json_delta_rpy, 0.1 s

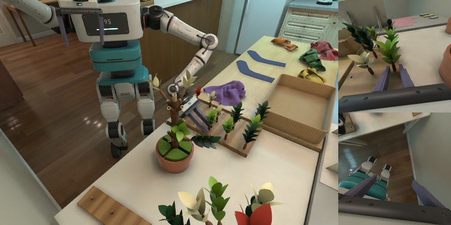R 285 -75 428, -9 -17 -98, 36 -92 12, 128. L 489 450 47, 59 60 -53, 71 -70 0, 32. Base. Camera 1103 203 694, -76 7 -65, 11 99 -2

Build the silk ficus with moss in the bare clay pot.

{"left": {"grip": 0.00}}
